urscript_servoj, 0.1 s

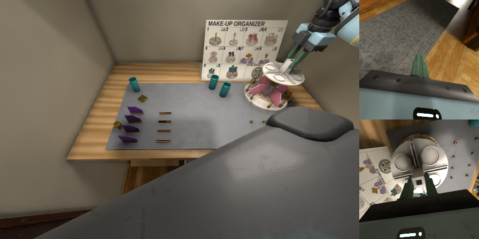R joints 125 84 -83 75 -93 104 102, 420 -657 1004, 0 0 -100, -93 36 0, 27. L joints 30 19 -114 39 -85 45 -155, -161 267 388, -82 0 -57, 0 100 0, 0. Torso joints 397. Base. Head -25 56. Camera 182 -30 1289, 51 -24 -83, -42 -91 0
servoj([2.1801, 1.4680, -1.4518, 1.3145, -1.6203, 1.8080, 1.7800]) # right
rq_move(192) # right
servoj([0.5192, 0.3230, -1.9839, 0.6766, -1.4811, 0.7845, -2.7104]) # left
rq_move(255) # left
set_torso([0.397])
set_base([0.000, 0.000, 0.0000])
set_head([-0.4366, 0.9766])

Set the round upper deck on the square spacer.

servoj([2.1777, 1.4688, -1.4531, 1.3172, -1.6242, 1.8055, 1.7812]) # right
rq_move(255) # right
rq_move(254) # left
set_base([0.000, 0.000, -0.0004])
